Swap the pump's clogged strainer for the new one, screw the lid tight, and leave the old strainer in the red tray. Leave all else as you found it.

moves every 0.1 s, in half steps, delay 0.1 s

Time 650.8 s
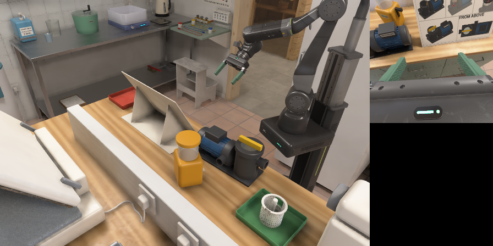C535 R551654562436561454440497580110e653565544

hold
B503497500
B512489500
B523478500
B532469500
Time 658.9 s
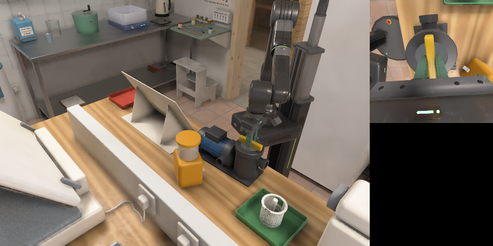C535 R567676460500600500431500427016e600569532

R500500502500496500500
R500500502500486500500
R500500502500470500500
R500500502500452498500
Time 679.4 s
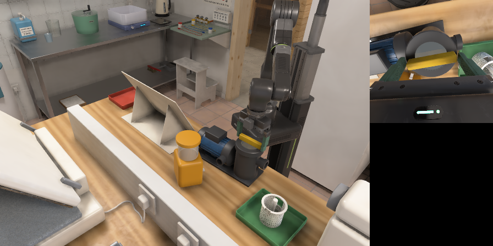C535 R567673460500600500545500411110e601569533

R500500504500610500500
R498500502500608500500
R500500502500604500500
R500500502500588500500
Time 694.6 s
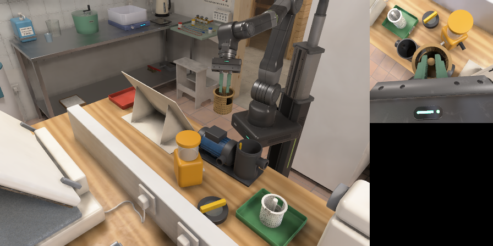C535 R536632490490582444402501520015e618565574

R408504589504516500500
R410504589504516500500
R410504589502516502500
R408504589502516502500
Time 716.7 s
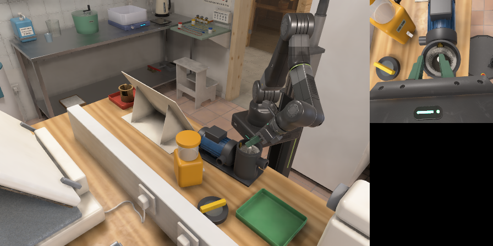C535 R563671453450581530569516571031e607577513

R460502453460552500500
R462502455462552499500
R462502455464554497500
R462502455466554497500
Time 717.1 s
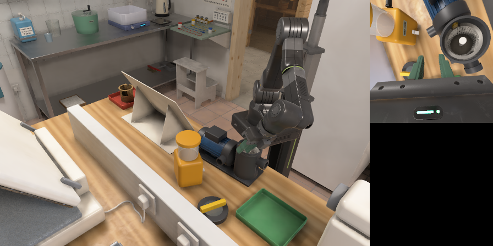C535 R554672443462589523590531531031e601580508

R462500453468556497500
R464500453469556495500
R464500455471558493500
R462502455473558492500
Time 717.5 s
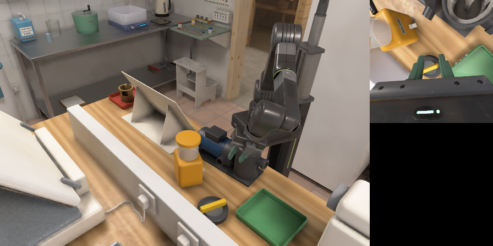C535 R546672432474595516594529482031e594585503

R462500455475558492500
R464500455477560490500
R464504455479560488500
R464510453481560488500
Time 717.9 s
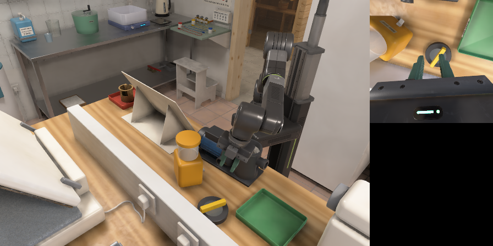C535 R537673421487599509577516438031e586591496

R464526455483560488500
R466552457487558487500
R473574464489548489500
R484590477493530493500
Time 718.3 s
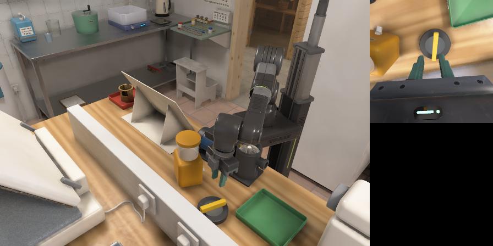C535 R530684412498600502545502411031e578602487

R493580493496514496500
R498556500
R500528502
R502510504
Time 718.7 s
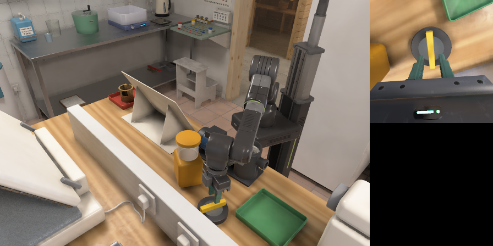C535 R529697410500600500539500408031e576607484

hold
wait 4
R502496502
hold
hold
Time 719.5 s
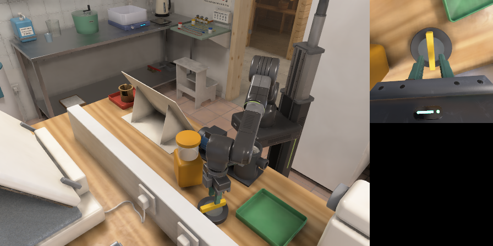C535 R529697410500600500539500408031e576607484

hold
R500508504
R500522504500502500500
R500538502
R500548502
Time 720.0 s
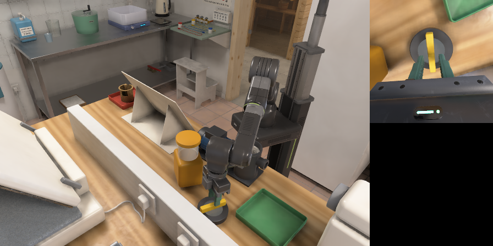C535 R529701410500600500539500408031e576608484

R500542504
R500526504
R500512502
hold
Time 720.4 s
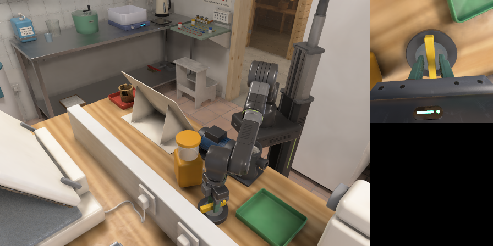C535 R529709410500600500538500408031e574612481

hold
hold
R502498504500500500469
hold
R500496502
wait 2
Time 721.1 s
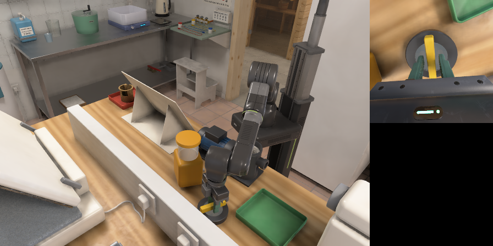C535 R529709410500600500538500408016e574612481

hold
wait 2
R502490502
R502472502
R502442504
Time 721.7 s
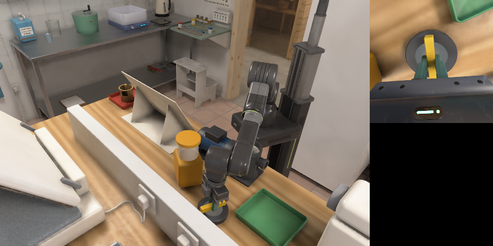C535 R529708410500600500538500408015e575611482

R503408506498496500500
R507386511498490500500
R512378517500484500500
R520382526502472500500
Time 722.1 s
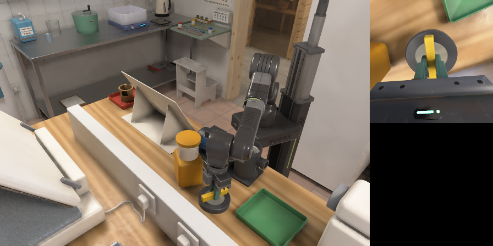C535 R530688412500600499543499410015e578601489

R530392541500456500500
R539416555500444500500
R546448560500436500500
R548476560502432500500
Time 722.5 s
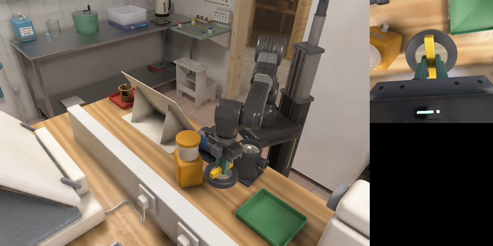C535 R537667421500600499572500431015e584588501

R548492562502430500500
R548496564500430500500
R548496564500430500500
R548498564500430500500
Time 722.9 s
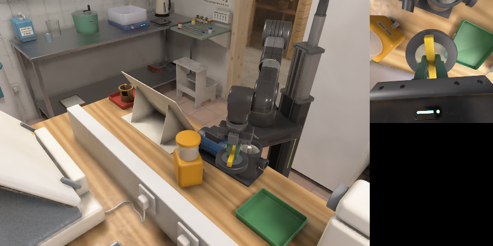C535 R547666434500600500597500477015e591578513

R550498562500432500500
R548498562500432500500
R548498562500430500500
R546500562500432500500
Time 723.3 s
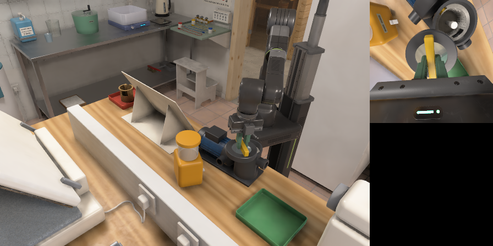C535 R558666447500600499596500530015e597572526

R544500560502434500500
R537504549502446500500
R525508532500464500500
R514506519500480498500
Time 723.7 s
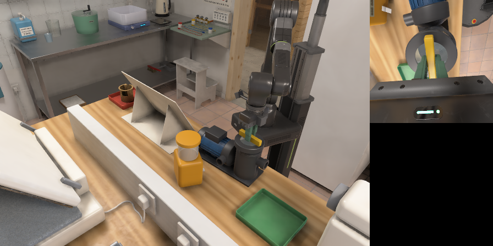C535 R567667458500600500573500568015e601568535

R505502510
R500500504500498500500
hold
hold
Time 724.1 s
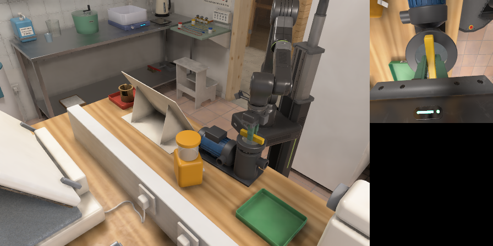C535 R568668460500600500569500572015e601568536

R498506502
R498516500
R500520500
R500518502
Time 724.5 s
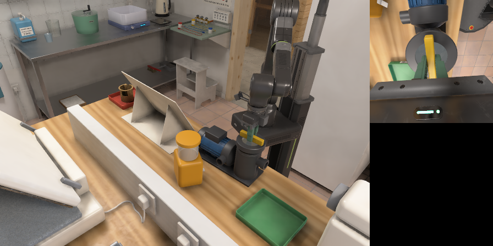C535 R568670459500600500569500572015e601569534

R500512504
R500512504
R498510502
R500508502
